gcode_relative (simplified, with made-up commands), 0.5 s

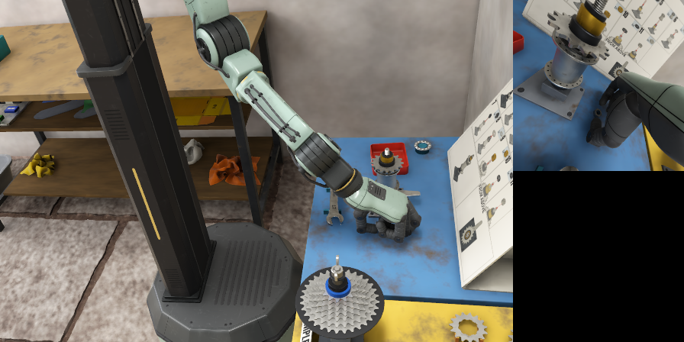R 540 -359 820, 4 -1 -100, 99 -13 4, 20, tips 22 28 128, 23 82 130, 8 52 89, -13 48 80. Base. Camera 491 -1179 1679, -20 76 -62, 98 14 -14

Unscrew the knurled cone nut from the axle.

G91 G1 X0.3 Y0.3 Z93.7 A0.1 B-0.2 C-0.3 S17.7
M100 (thumb) 0.1 1.5 0.0
